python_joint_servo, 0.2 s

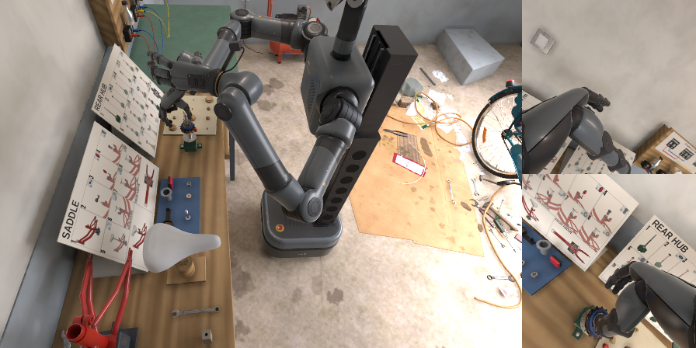R joints 82 41 -74 98 68 -73 68, 608 23 974, -20 2 -98, 97 17 -20, 59, tips 13 6 123, 27 82 125, 6 82 125, -13 41 67. L joints 32 58 15 115 -105 57 -96, 548 169 1321, 39 -91 -16, -92 -38 -9, 96, tips 17 13 122, 29 -106 123, 6 -107 125, -18 -107 121. Torso joints 620. Base. Camera 403 876 1754, -9 -60 -79, -100 6 7
right.servo_j([1.435, 0.724, -1.297, 1.711, 1.178, -1.282, 1.183])
right.gripper.move(0.059)
right.move_thumb(0.013, 0.006, 0.123)
right.move_index(0.027, 0.082, 0.125)
right.move_middle(0.006, 0.082, 0.125)
right.move_ring(-0.013, 0.041, 0.067)
left.servo_j([0.550, 1.020, 0.257, 2.002, -1.829, 0.988, -1.674])
left.gripper.move(0.096)
left.move_thumb(0.017, 0.013, 0.122)
left.move_index(0.029, -0.106, 0.123)
left.move_middle(0.006, -0.107, 0.125)
left.move_ring(-0.018, -0.107, 0.121)
torso.move(0.620)
base.move(0.000, 0.000, 0.000)

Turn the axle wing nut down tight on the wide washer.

right.servo_j([1.458, 0.687, -1.312, 1.618, 1.199, -1.256, 1.140])
right.gripper.move(0.058)
right.move_thumb(0.019, 0.009, 0.124)
right.move_middle(0.006, 0.082, 0.124)
right.move_ring(-0.013, 0.041, 0.066)
left.servo_j([0.553, 1.021, 0.256, 1.999, -1.828, 0.989, -1.676])
torso.move(0.619)
base.move(0.000, 0.000, 0.001)
